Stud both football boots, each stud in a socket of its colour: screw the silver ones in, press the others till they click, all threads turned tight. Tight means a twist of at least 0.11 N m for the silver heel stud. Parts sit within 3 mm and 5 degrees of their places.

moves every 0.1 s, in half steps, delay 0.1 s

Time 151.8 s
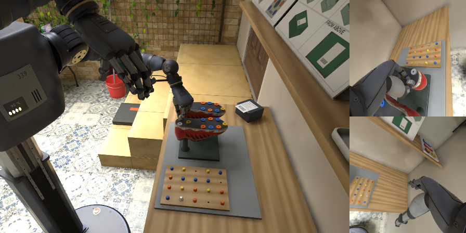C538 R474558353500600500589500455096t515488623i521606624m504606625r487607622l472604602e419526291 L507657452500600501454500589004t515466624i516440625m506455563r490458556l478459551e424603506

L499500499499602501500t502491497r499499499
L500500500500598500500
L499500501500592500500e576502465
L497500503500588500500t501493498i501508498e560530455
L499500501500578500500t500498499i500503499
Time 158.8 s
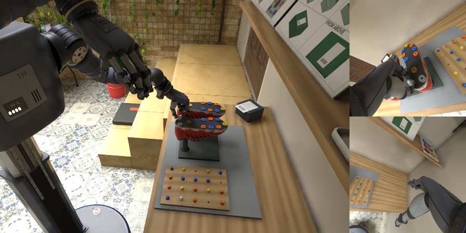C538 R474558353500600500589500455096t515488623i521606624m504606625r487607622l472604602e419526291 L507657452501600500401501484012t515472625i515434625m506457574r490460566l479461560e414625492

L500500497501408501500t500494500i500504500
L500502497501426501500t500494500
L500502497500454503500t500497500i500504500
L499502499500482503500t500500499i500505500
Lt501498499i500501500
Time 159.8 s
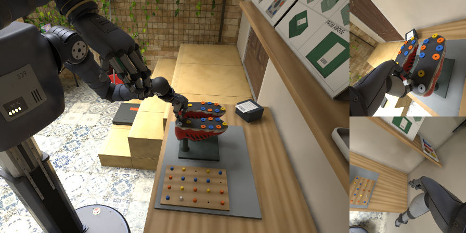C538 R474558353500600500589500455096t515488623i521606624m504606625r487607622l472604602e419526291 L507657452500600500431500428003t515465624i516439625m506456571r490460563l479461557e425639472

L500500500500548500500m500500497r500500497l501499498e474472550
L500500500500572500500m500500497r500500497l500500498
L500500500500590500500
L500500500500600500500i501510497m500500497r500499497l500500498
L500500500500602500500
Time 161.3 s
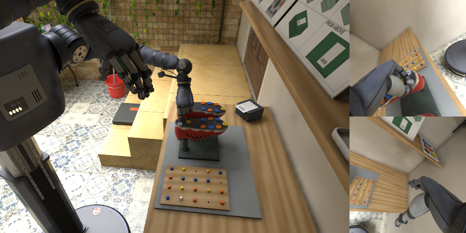C538 R474558353500600500589500455096t515488623i521606624m504606625r487607622l472604602e419526291 L507658452500600500508500600003t514466624i516439625m507455563r490457556l478458551e438598504

L499500499500586500500t502490497i502509497
L497500500500578500500t501496499i501504499
L496500499500566500500t500501500i500499500
L496500499501540501500t500502500i500498500
L499500499501510501500t500502500i499497500
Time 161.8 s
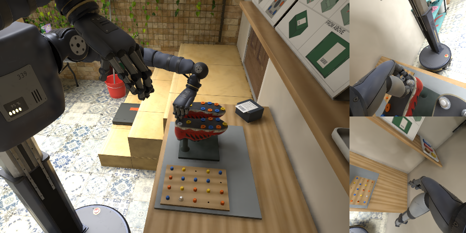C538 R474558353500600500589500455096t515488623i521606624m504606625r487607622l472604602e419526291 L507657452500600500571500570006t515468625i516438625m507455563r490457556l478458550e454600494

L500500500500474500500t500502500i500496500
L500500500500444500500t500502500i500499500
L499498501500428500500t500502500m500500501e456458546
L499498499499424499500t500502500i499500500m500501505r500501502l500501501e447466543
L500498497499420499500m500500505r500502506l501502505e431504531
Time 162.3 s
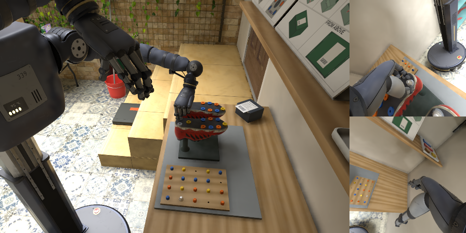C538 R474558353500600500589500455096t515488623i521606624m504606625r487607622l472604602e419526291 L507658452500600500538500592010t514471625i516436625m507455564r490457556l478458551e450597499

L499500499500410500500i500499500m500500504r500501504l501503505e416528524
L499500501500402500500t501501500r500503504l501501505
L500500503500400500500m500500502r500502504l500500504
L499500501500400500500m500500502e419534503
L499498499500400500500m500500502e420576473
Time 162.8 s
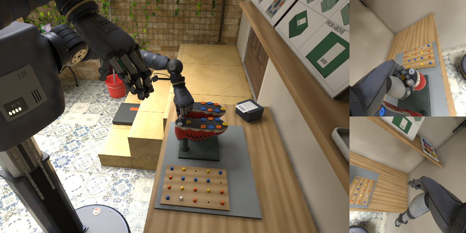C538 R474558353500600500589500455096t515488623i521606624m504606625r487607622l472604602e419526291 L507658452500600500453500588012t515472625i516434625m507456569r490461563l478461558e429601506

L500498497500398500500m500500502r500499502l500500501e431594453
L503500497501396499500m500500502
L500502497503394500500m500500502e476582438
L501500499500394500500m499500502
L501500499500392500500
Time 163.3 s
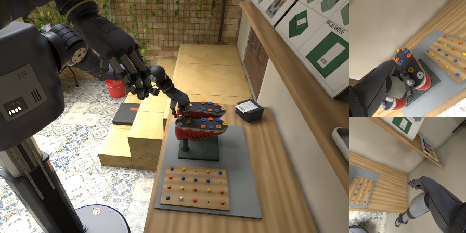C538 R474558353500600500589500455096t515488623i521606624m504606625r487607622l472604602e419526291 L507657452500600500401500511012t515472625i516434625m507456572r490460566l478461559e413622495

L500502497501392501500m500500502
L501502496501394501500t500497500i500501500
L501500496500408503500t500494500i500504500
L500500494500426503500
L499502496501454501500t500495500i500504500
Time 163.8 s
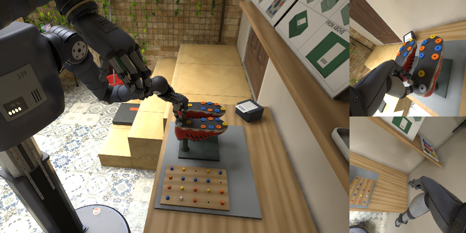C538 R474558352500600500589500455096t515488623i521606624m504606625r487607622l472604602e419526291 L507657452501600499432500426008t515469625i516437625m506456574r490460566l478461559e422640470

L500500497t500500499i500504500
L500500500500498503500i500502500
L500500500500500503500t500494499i500504499m500500499l501500500
Lt501489498i501507498m500500497r500500498l501500498
Lt501487496i502510496r500500497
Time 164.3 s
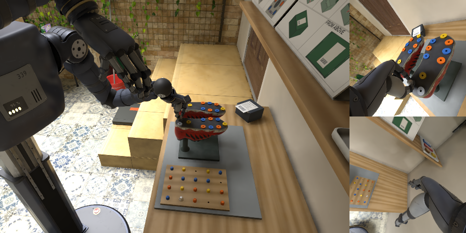C538 R474558353500600500589500455096t515488623i521606624m504606625r487607622l472604602e419526291 L507657452500600500443500418004t515467624i515439625m506456574r490460566l479461559e427642464

L499500499500504500500t501488496m500500497r500500497l501500497e500496511
L500500500500510500500i502512496m500500497r500500497
L500500500500528500500t501489497m500500497r500500497l500500498
L500500500500550500500m500500497r500500497l500500498
L500500500500574500500
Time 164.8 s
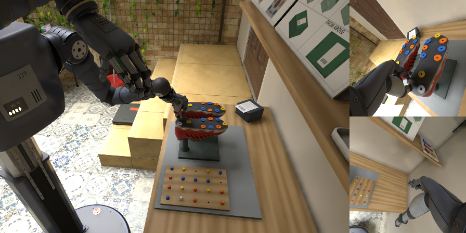C538 R474558353500600500589500455096t515488623i521606624m504606625r487607622l472604602e419526291 L507657452500600500431500427003t515465624i516439625m507456569r490460561l479460555e425641468

L500500500500592500500m500500497r500499497l500499498
L500500500500600500500
L500500500499600499500i501511497m500500497l500499498
L500502500497600500500m500500497r499499498l500499498
L499502499499602501500
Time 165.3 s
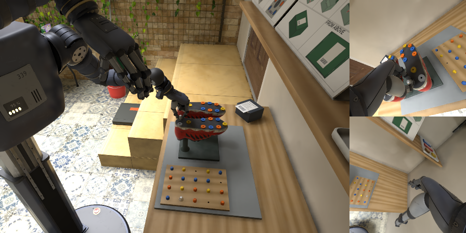C538 R474558353500600500589500455096t515488623i521606624m504606625r487607622l472604602e419526291 L507657452500600500400500507003t515465624i515439625m507456565r490459558l479459552e414627489

L499500499500600500500
L499502499499598499500t502489497m500499499r500498499e539428543
L499502499497598500500
L499500499499600501500t502490497e567464509
L499500499499590501500t501495499i501505499r500501500
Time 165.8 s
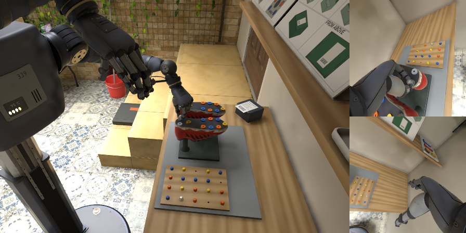C538 R474558353500600500589500455096t515488623i521606624m504606625r487607622l472604602e419526291 L507657452500600500446500584003t515465624i515439626m507455562r490457556l478459551e422606504

L499500499499574501500t500501500i500499500m500501500
L497500497500544500500t500502500i500498500
L497500497500512500500t500503500i500497500
L499500499500478500500t500503500i500496500
L499500499500446500500t500504500m500499503r500501503l500501502
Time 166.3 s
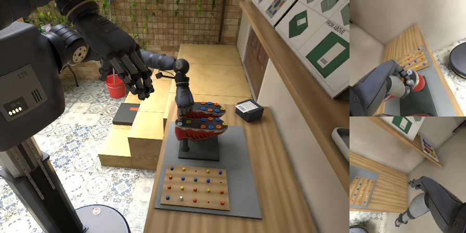C538 R474558353500600500589500455096t515488623i521606624m504606625r487607622l472604602e419526291 L507658452500600500485500599008t515469625i515436626m507456562r490458556l478459551e434602503

L499500501500422500500m500501506r500501504l501502505
L499498501501410499500m499500507r500501507l500501504e428542491
L499498499501404499500i500501500m499501507e433558477
L500498497499400499500m500500505r500500504l500500502
L501500499499398499500m500501503r500500502e462570453
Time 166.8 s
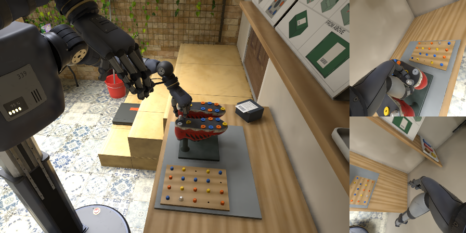C538 R474558353500600500589500455096t515488623i521606624m504606625r487607622l472604602e419526291 L507658452500600500420500560012t515472625i515434626m506457571r490460563l478460556e419611502

L501500499500394500500m500500502r500500502
L501500499501390501500l500500502
L501498499503390500500r500500501
L501498499501396499500t500494500i500507500l501501502
L501500499500412500500m500500501
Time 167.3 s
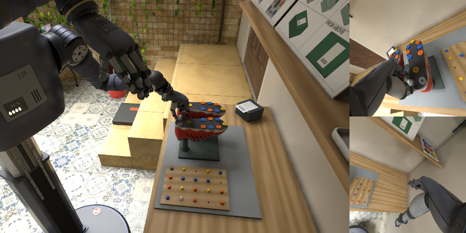C538 R474558353500600500589500455096t515488623i521606624m504606625r487607622l472604602e419526291 L507657452501600500406500465011t515472625i515435626m506457574r490460566l478460559e416632485

L500502497501438501500t500494500i500507500
L500500497503470503500t500499499i500504499
Lt501495498i501508497m500500499
Lt501491497i502512496m500500497r500500497l500500498
L497500500499500501500t501488497i502513496l501500497
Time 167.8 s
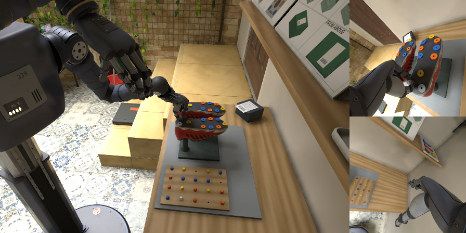C538 R474558353500600500589500455096t515488623i521606624m504606625r487607622l472604602e419526291 L507657452500600500426501432004t515467624i516440626m506457574r490460566l479461559e423640472

Lm500500497r500500497
L499500499500500500500m500500497r500500497l501499497
Lt501484494i503518493m500500497r500500497
L497500500500502500500t503475490i505527488m500500497r500500497l500500498
L497502500500504500500t503474488i505529486m500500497r500500497l500500498
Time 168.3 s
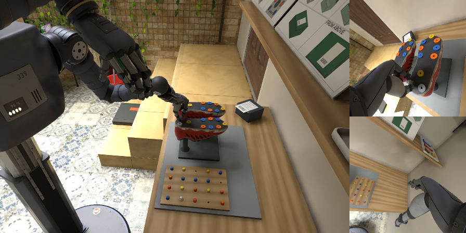C538 R474558353500600500589500455096t515488623i521606624m504606625r487607622l472604602e419526291 L507658452500600500426500432002t515466624i516440626m506456569r490460561l479460555e423640471

L499500499500506500500t503474489m500500497l500500498
L499500499500516500500i505528486m500500497r500499498l500499498
L500500500500536500500m500500497
L499500499500552500500
L497500500500560500500t504474489m500499498r499499499l500499499
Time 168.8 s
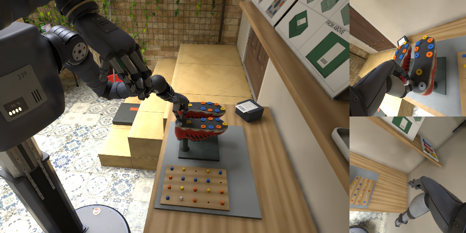C538 R474558352500600500589500455096t515488623i521606624m504606625r487607622l472604602e419526291 L507658452500600500414500448002t514466624i516441625m507456564r491459558l479460552e420638475

L497500500500562500500
L497500500500560500500
L497500500500556500500r500499499l500499499
L499500499500546500500
L499500499499536501500
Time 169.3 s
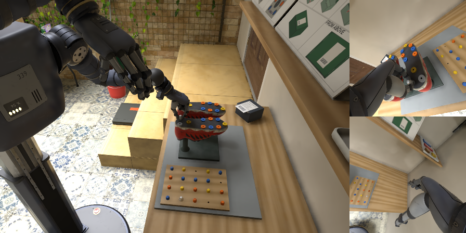C538 R474558353500600500589500455096t515488623i521606624m504606625r487607622l472604602e419526291 L507658452500600501400500500003t516465624i516441626m507455563r490458556l478458551e414628489

L497500500499532501500e498466531
L499500499500532500500
L499500499500532500500
L499500499499532499500
L499500499499532499500t498475489r500499500
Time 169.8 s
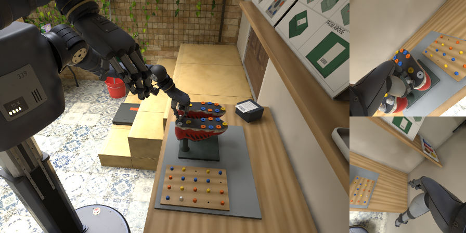C538 R474558353500600500589500455096t515488623i521606624m504606625r487607622l472604602e419526291 L507658452500600500404500529003t519465624i516441626m507455563r490458556l478458551e414619497

L497500497500534500500
L497500497500534500500
L497500497499532501500
L497500497499532501500
L497500497500534500500t495475489i506529486
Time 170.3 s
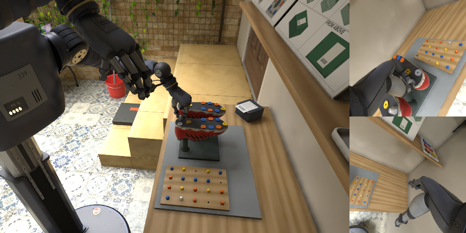C538 R474558353500600500589500455096t515488623i521606624m504606625r487607622l472604602e419526291 L508658452500600500417501556002t520465624i516441626m507455563r490457556l478458550e417612502

L497500497500534500500
L497500497501528501500
Lt493475489
L496500496500506500500
hold
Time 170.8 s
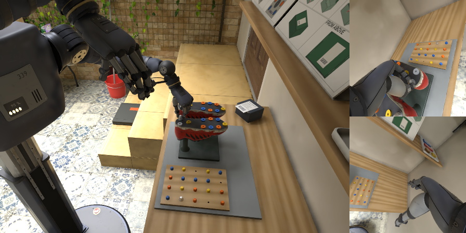C538 R474558353500600500589500455096t515488623i521606624m504606625r487607622l472604602e419526291 L508658452501600500431500572002t521465624i516441626m507455563r490457556l478458550e421608504

L496500496499502501500t491475489
hold
hold
L496500496500498500500t493485495i503519493
L494500494500494500500t499497499i501503499
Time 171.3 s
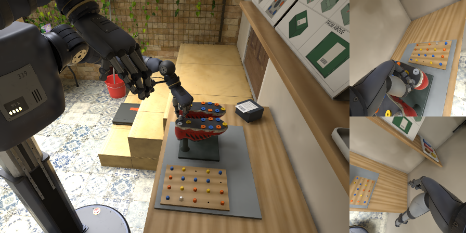C538 R474558353500600500589500455096t515488623i521606624m504606625r487607622l472604602e419526291 L508658452501600500431501572003t521465624i516441626m507455563r490457556l478458550e420608504

L494500494501490501500t500501500i500499500
L494500494501484501500t500502500i500498500
L497500497500464500500t501503500i500498500
L499500501500444500500t500505500i500496499m500500502r500501501l500501501
L499498501500434500500t497504500r500500503l501503503
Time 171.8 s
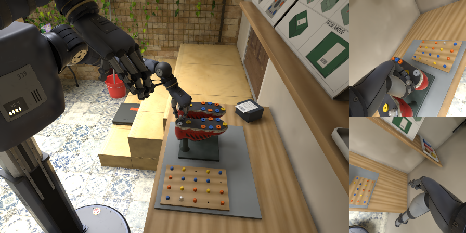C538 R474558353500600500589500455096t515488623i521606624m504606625r487607622l472604602e419526291 L507658452500600500417500555008t521468624i515437626m507455563r490457556l478458550e418610503

L500498500500436500500t496503500m500501507r500501504l500501504
L501498499499460499500t496501500m500501504r500503504l500501503
Lt497501500i500501500m500502505r500502505l501501505
Lm500501504r500501505l501501504
Lt499497500i500503500m500500505r500500504l501500504
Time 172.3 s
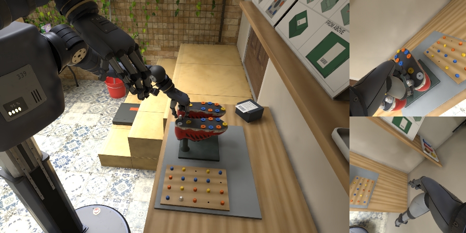C538 R474558352500600500589500455096t515488623i521606624m504606625r487607622l472604602e419526291 L507657452501600499402501521012t516472624i515434625m507457570r490460563l479461557e414619497

Lt499496500i500504500l500500502
Li500504500
Lt499497500i500504500
Lt500497500i500504500
Lt500497500i500499500
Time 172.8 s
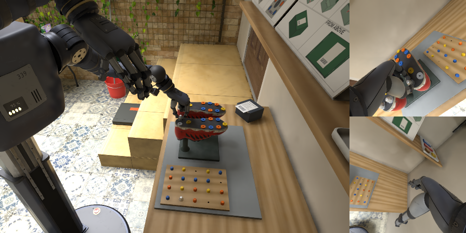C538 R474558353500600500589500455096t515488623i521606624m504606625r487607622l472604602e419526291 L507657452501600500402501522005t515468624i515438626m507457574r490460566l479461559e414619497

Lt500501500i500501500
Lt501497499i501506498
Lt501493498i502511497m500500497r500500498l500499498
Lt501490497i502513496r500500497l501500497
Lt501490497m500500497r500500497l501499497
Li502510497m500500497r500500497l501499498
Lm500500497r500500497l500500498
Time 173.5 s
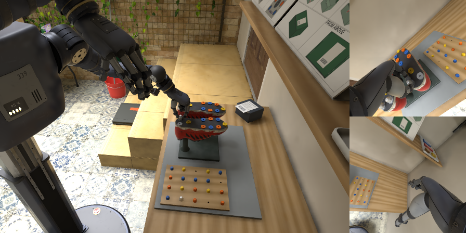C538 R474558353500600500589500455096t515488623i521606624m504606625r487607622l472604602e419526291 L507657452500600500402501522003t515466624i516440625m507457571r490460563l479461557e414619497

Lm500500497r500500497l500500498
Li501511496m500500497r500500497l500500498
Lt501488496i501514495m500500497l500499498
Lt502479492i503522491m500500497r500499498l500499498
L499502501501504501500t503475489i505526488m500499498
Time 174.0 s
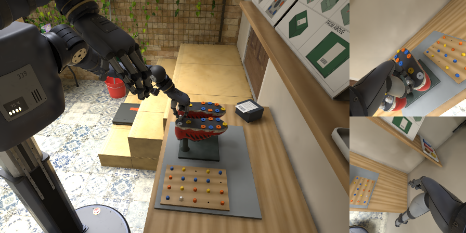C538 R474558353500600500589500455096t515488623i521606624m504606625r487607622l472604602e419526291 L507657452501600500402501522003t515466624i516440625m507457566r490460559l479460553e414619497

L499502501501506501500t503474489i505526488m500499498l500499499
L499500501500508500500r499499499l500499499
L500500500500516500500t503475490
L500500500500526500500i505527488r500499499
L499500501500532500500
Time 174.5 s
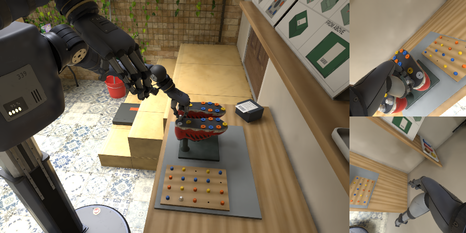C538 R474558353500600500589500455096t515488623i521606624m504606625r487607622l472604602e419526291 L507658452500600500404500529002t516465623i516440625m507456563r490459557l478458551e415617499

L500500500500532500500
L500500500500532500500m500499499r499499499
L500500500500532500500
L500500500500532500500t497476489
L499500499499532501500
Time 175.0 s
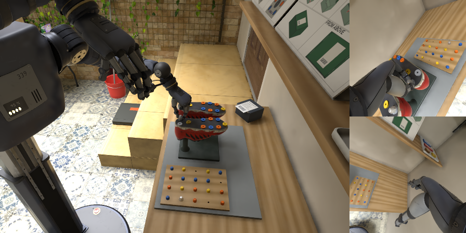C538 R474558353500600500589500455096t515488623i521606624m504606625r487607622l472604602e419526291 L507657452500600500417500556002t520464624i516440625m507455563r490458556l478458551e418609503

L499500499499532501500
L499500499500530500500
L497500497500518500500t492477490
hold
hold
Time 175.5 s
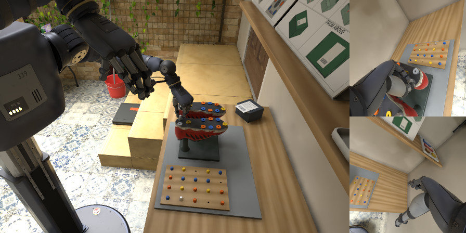C538 R474558353500600500589500455096t515488623i521606624m504606625r487607622l472604602e419526291 L508658453501600500434501575002t523464623i515440625m507455563r489457556l478458551e421605505

L496500496500488500500t494483493i504522491
L494498494500476500500t497494498i501508498
L496496496501470501500t500501500i500499500
L496494496501470501500t501502500i500498500
L496488496500474500500t501503500i500497500
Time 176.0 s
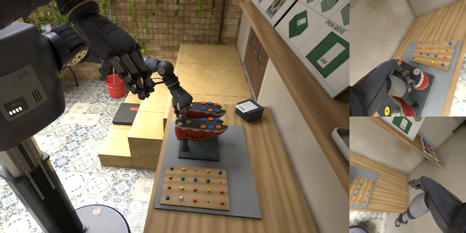C538 R474558353500600500589500455096t515488623i521606624m504606625r487607622l472604602e419526291 L507657452500600500424500565004t522465623i515438626m507455563r489458556l478458551e419607504

L499482496499480499500t501504500i500497500
L501474487500490500500t497505501i500497500m500501505r500500503l501502503
L502472472t494505501m500502507r500501504l500501503
L502484443t494504501m499501504r500502507l500502505
L501498421500502500500t496502500m499502504r500500504l500501503
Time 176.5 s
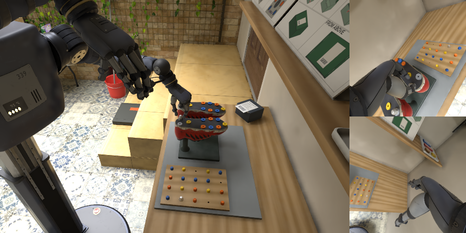C538 R474558353500600500589500455096t515488623i521606624m504606625r487607622l472604602e419526291 L507652449500600500415500553011t520471624i515433626m507456567r490458559l478459553e419608504

L501512407t498501500m500501504r500500503l500500503
L501522404500502500500t498501500r500500502l501500502
L500530405m500500502r500500502
L500536408499502499500m500499502r500500502l501500501
L501540409l500500501
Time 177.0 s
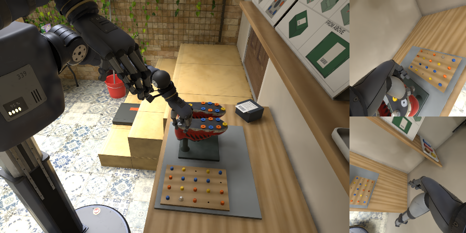C538 R474558353500600500589500455096t515488623i521606624m504606625r487607622l472604602e419526291 L507656425500600501416499554013t516473624i515433626m507458572r490459564l478460558e433613497

L500544411500504500500r500501501
L500548411m500499501
L500550414
L500554417499502499500
L500558419
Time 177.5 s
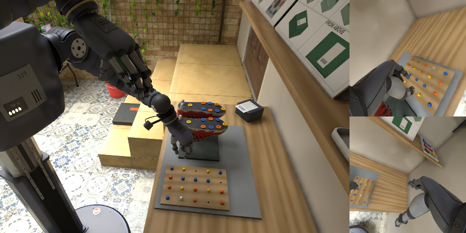C538 R474558353500600500589500455096t515488623i521606624m504606625r487607622l472604602e419526291 L507669400500600501417500556014t515473624i515433626m507456574r490460566l478460559e440629479

L499562424499504499500
L499566429
L500570439500502500500
L499568452
L501554470
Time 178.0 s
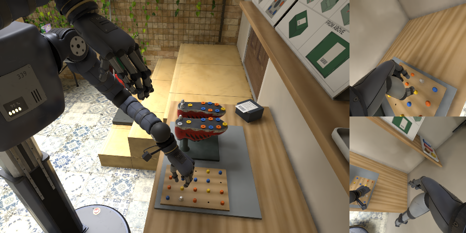C538 R474558353500600500589500455096t515488623i521606624m504606625r487607622l472604602e419526291 L507686380500600500419500558014t515473624i515433626m507456574r490460566l478460559e441640460

L500538486499502499500
L500520497
L499508501500500500500
hold
hold
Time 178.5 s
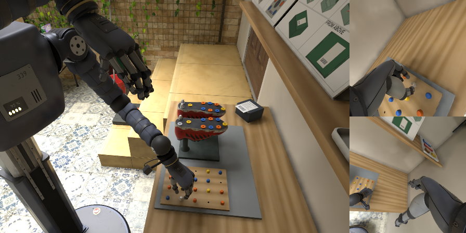C538 R474558353500600500589500455096t515488623i521606624m504606625r487607622l472604602e419526291 L507696376500600500419500559014t515473624i515433626m507456574r490460566l478460559e440642455

hold
L501514501
L501528504t500499500i500503500
L500530503t500498500i500502500
L500526500t500496500i500505500
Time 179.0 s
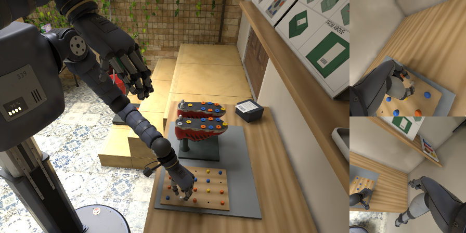C538 R474558353500600500589500455096t515488623i521606624m504606625r487607622l472604602e419526291 L507699376500600500419500559013t515473624i515434626m507456574r490460566l478460559e439642454

L500516500t499495500i500507500
L500506500t500495500i501507500
Lt500495500i501508500
Lt500498500i500505499
Lt500494498i501508497m500500498r500500499l501500499
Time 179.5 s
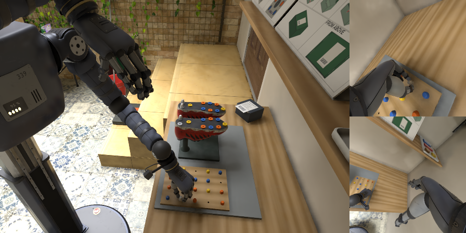C538 R474558353500600500589500455096t515488623i521606624m504606625r487607622l472604602e419526291 L507702376500600500419500559005t515468625i516441627m507456574r490460566l478460559e439643454

Lt501492497i502509496m500500497r500500497l501500497
Lt501490497i502511497m500500497
Lm500500497r500500497l501500498
Li501510497m500500497r500500497l500500498
Lm500500497l500500498
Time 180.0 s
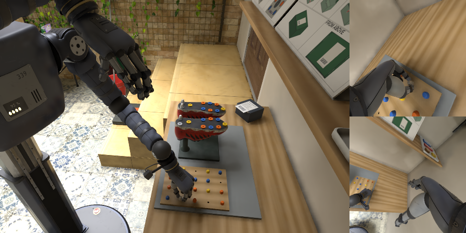C538 R474558353500600500589500455096t515488623i521606624m504606625r487607622l472604602e419526291 L507702376500600500419500559004t515468624i516442626m507456570r490460562l479460556e439643454

Lm500500497r500500497l500499498
L501494501500496500500
L500484503500490500500m500500497r500499498l500499498
L499466504499484499500
L499452510500478500500
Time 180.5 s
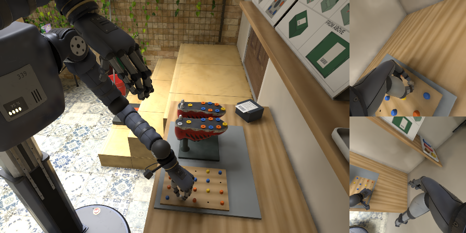C538 R474558353500600500589500455096t515488623i521606624m504606625r487607622l472604602e419526291 L507700377500600500416500555005t515468624i516442626m507456566r490459559l478459553e438643453

L499440524500470500500r500499499
L499434535500466500500
L499438547500464500500
L500442555500464500500
L498446559501464501500
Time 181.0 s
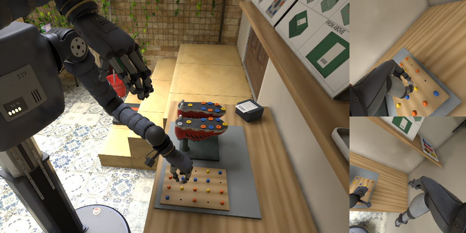C538 R474558353500600500589500455096t515488623i521606624m504606625r487607622l472604602e419526291 L507684386500600499404501528005t515468624i516442626m507456565r490458558l478459552e432645454

L497450561501464501500
L498452562500464500500
L500454564500464500500
L500454564501464501500
L498456565501464501500
